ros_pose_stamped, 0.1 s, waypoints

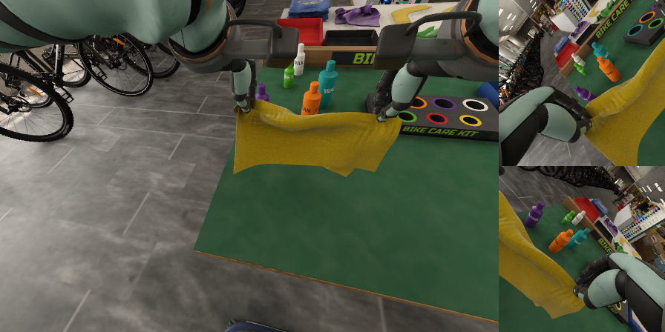R 513 -96 176, 0 0 -100, 100 -1 0, 0, tips 14 42 100, 17 55 105, 3 51 104. L 514 97 177, 0 0 -100, -100 1 0, 0, tips 15 -42 101, 18 -51 106, 3 -55 104. Base. Camera 272 21 358, 58 20 -79, 21 -97 -8
right_pose: {position: {x: 0.5132, y: -0.0962, z: 0.1764}, orientation: {x: -0.710, y: -0.705, z: -0.001, w: 0.001}}
right_gripper: {position: 0.0000}
right_thumb: {thumb_x: 0.0136, thumb_y: 0.0423, thumb_z: 0.1004}
right_index: {index_x: 0.0172, index_y: 0.0548, index_z: 0.1047}
right_middle: {middle_x: 0.0025, middle_y: 0.0507, middle_z: 0.1041}
left_pose: {position: {x: 0.5139, y: 0.0975, z: 0.1768}, orientation: {x: -0.705, y: 0.709, z: -0.002, w: 0.001}}
left_gripper: {position: 0.0000}
left_thumb: {thumb_x: 0.0150, thumb_y: -0.0415, thumb_z: 0.1008}
left_index: {index_x: 0.0180, index_y: -0.0507, index_z: 0.1058}
left_middle: {middle_x: 0.0033, middle_y: -0.0546, middle_z: 0.1042}
base: {forward: 0.0000, left: 0.0000, turn_left: 0.000}

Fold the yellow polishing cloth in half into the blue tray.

right_pose: {position: {x: 0.5130, y: -0.0948, z: 0.1767}, orientation: {x: -0.710, y: -0.704, z: -0.002, w: 0.000}}
right_thumb: {thumb_x: 0.0161, thumb_y: 0.0602, thumb_z: 0.0894}
right_index: {index_x: 0.0172, index_y: 0.0369, index_z: 0.0977}
right_middle: {middle_x: 0.0034, middle_y: 0.0421, middle_z: 0.1002}
left_pose: {position: {x: 0.5137, y: 0.0989, z: 0.1767}, orientation: {x: -0.705, y: 0.709, z: -0.001, w: 0.000}}
left_thumb: {thumb_x: 0.0171, thumb_y: -0.0654, thumb_z: 0.0856}
left_index: {index_x: 0.0160, index_y: -0.0246, index_z: 0.0925}
left_middle: {middle_x: 0.0037, middle_y: -0.0465, middle_z: 0.1007}
base: {forward: 0.0011, left: -0.0088, turn_left: 0.000}
